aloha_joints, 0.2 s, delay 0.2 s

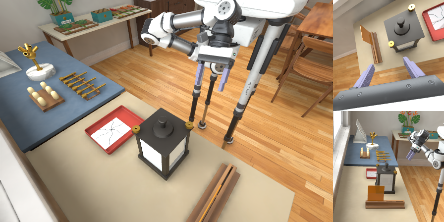R joints 62 107 -40 137 -70 97 91, 547 80 327, 50 14 -85, -7 -98 -20, 80. Torso joints 537. Base. Camera 995 247 662, -55 -43 -71, -61 79 -1
[1.080, 1.859, -0.692, 2.391, -1.228, 1.700, 1.592, 0.73, 0.537, 0.000, 0.000, 0.000]

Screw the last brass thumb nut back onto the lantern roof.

[1.078, 1.860, -0.687, 2.390, -1.220, 1.705, 1.580, 0.73, 0.537, 0.000, 0.000, 0.000]
